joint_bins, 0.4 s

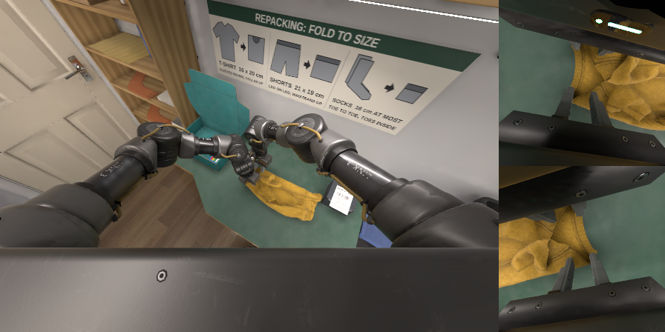R joints 72 -12 -128 36 -58 16 5, 573 -52 33, -3 -4 -100, 59 80 -6, 30. L joints 67 3 -108 74 -53 -21 121, 501 -6 33, 15 -16 -98, -59 -80 4, 30. Torso joints 882. Base. Head 0 57. Camera 120 0 764, 54 0 -84, 0 -100 0

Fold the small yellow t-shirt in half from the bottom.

119 120 117 107 132 139 124 69 123 126 127 119 133 130 122 69 128 128 128 128 128 128
